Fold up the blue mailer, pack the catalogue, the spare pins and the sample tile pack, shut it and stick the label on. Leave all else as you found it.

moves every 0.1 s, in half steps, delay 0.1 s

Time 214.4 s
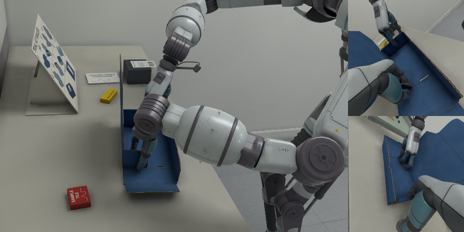C530 R500677559494598521444514418050t521509653i522605655m509554592e544596678 L494688489490598483520485403019t521447651i531430651m506385648e606639444

R499500496485504489500i498489500
R503470484474516490500m499501501
R506434473471534493500i500492500e515504526 L500538492
R503432463469548493500i499498500e511512512 L500536492
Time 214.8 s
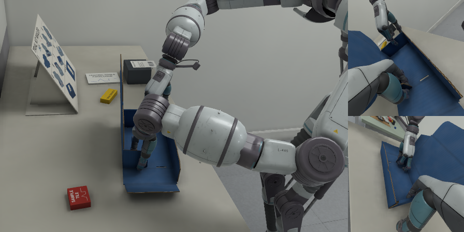C530 R501673556499600507439505421046t521509653i521597655m508554593e548598683 L494689489491598483520485403019t522447651i531430651m506386648e606639444

R490456457470554489500i500507500
R475486453471556485500i500509500m501500500
R467502450472556483500i501508500 L500538492
R465516450472556483500
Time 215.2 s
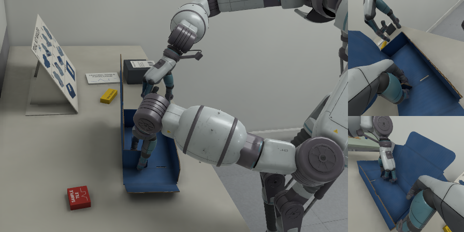C530 R500663547506599485414497449049t522509653i521603655m508555593e549606680 L494688489491598483520485403019t522447651i531430651m506385648e606639444

R465524450474556484500i500502500e506562454
R471548458479546487500e509560457
R480576471486530492500e516558467
R490602486493514496500e523558480
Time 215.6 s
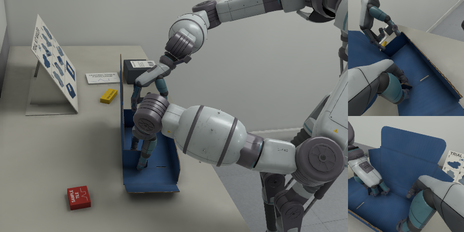C530 R494668537508594465402501482050t521509653i521606655m509555593e550618672 L494688489490598483520485403019t522447651i531430651m506385648e606639444

R495606494e525552487 L500540492
R496584499500502500500e519536491
R498546499
hold
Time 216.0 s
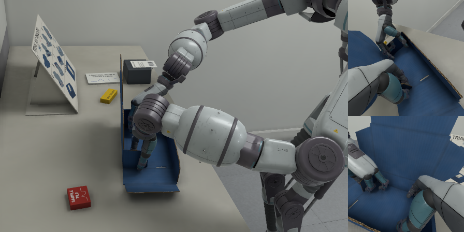C530 R493685536507593463401502486050t521509653i521606655m509555593e554625670 L494688489490598483520485403019t522447651i531430651m506385648e606639444

hold
hold
hold
R495508496
R495512496
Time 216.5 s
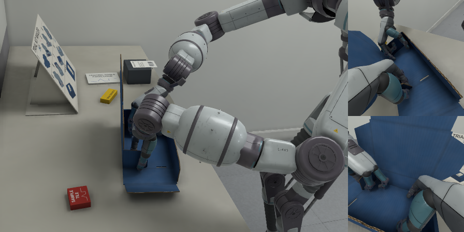C530 R494685536507593463401502486050t521509653i521606655m509555593e554625670 L494688489490598483520485403019t522447651i531430651m506385648e606639444

R497518497
R496520499
R496524499
R497530497
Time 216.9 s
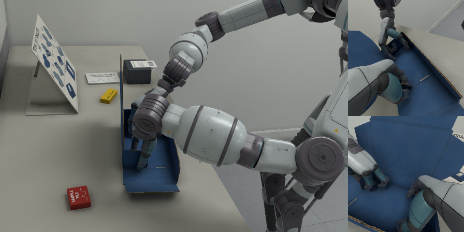C530 R493686536506593463401501486050t521509653i522606655m509555593e555626670 L494688489490598483520485403019t522447651i531430651m506385648e606639444

R497534497
R497540497i500502499
R499544498i499502499
R499544498
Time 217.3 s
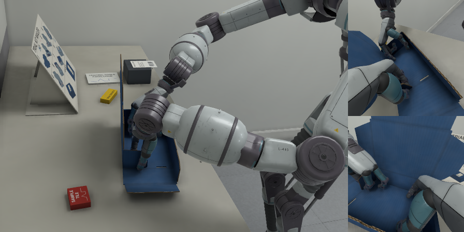C530 R493687537506593462401500485051t522508653i522605654m509555593e555627670 L494688489490598483520485403019t522447651i531430651m506385648e606639444

Ri499503500
Ri498503501
Rt498501501
R499544496 Lt499512501i500494500m500498502
R499548496 Lt499513502m500499502
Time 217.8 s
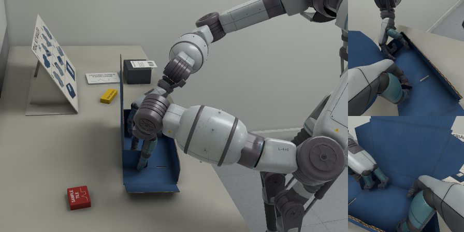C530 R493686537506592462401500485051t522509653i522605655m509555593e555627670 L494688489490598483520485403019t521447651i531430651m506385648e606639444

Rt498501500 Lt500514502i498494500m500500503
R499550498i498504500 Lt499516501i498494499m501503503
Rt498501500 L499536491t498514500i498494499m502505503
Lt497514500i499494499m503506504
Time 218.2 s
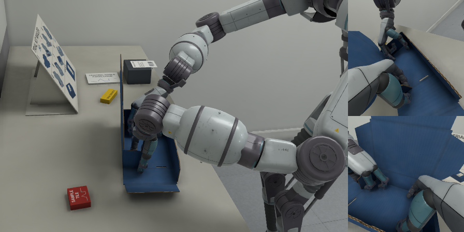C530 R493686537506592462401500485050t522509653i522605655m509555593e555627670 L494689489490598483520485403039t520465653i529426649m505386647e606639444

Rt497501500 Lt497513499i501494499m504506503
Ri497505500 Lt498508499i503494499m505506503
Li503491501m505506503
Rt497502500 Li502489502
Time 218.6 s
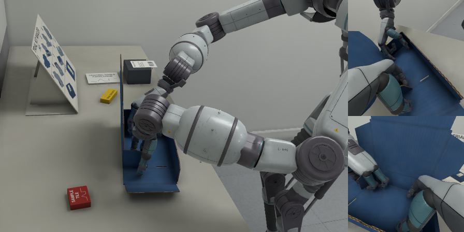C530 R493686537506592462401500485051t522509653i522605655m509555593e555627670 L494689489490598483520485403056t517479652i531419647m506387647e606639444

R499550498i497506500 Li501488502
Li500488502m501505503
Ri498506500 Li500488502m499504503
L499534496i500488502m497503503
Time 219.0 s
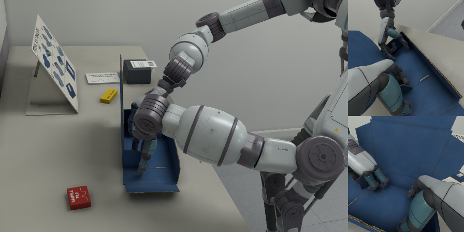C530 R493686536505592462401500485050t521509653i521605655m509555593e555627670 L494689489490598483520485403058t517479652i531414648m508389647e606639444

Ri498507500 L497524510i500488502m496502503
Ri498507499 L492514525i501488502m496500503
L490502534i502488502m497495502
Rt499503500i500505499 L488492540i503488502m499488501
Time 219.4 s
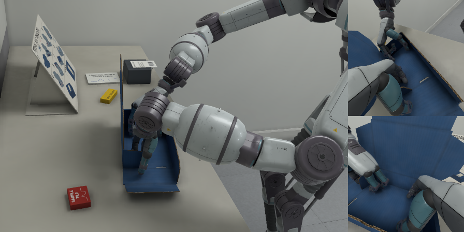C530 R493686536505593463401500485050t521509653i521605655m509555593e555627670 L494688491492598481519483403058t517479652i531408648m504394649e604639446

Rt500506500i501498500m500500498 L487488536i503489501m503487500
Ri501496500m500499496 L488488526i501498502m503490501
Rt500506500i500498500 L494492506t500500501i498504502m502495501
Rt499505500i499500500m500500496 L499494489m501498502
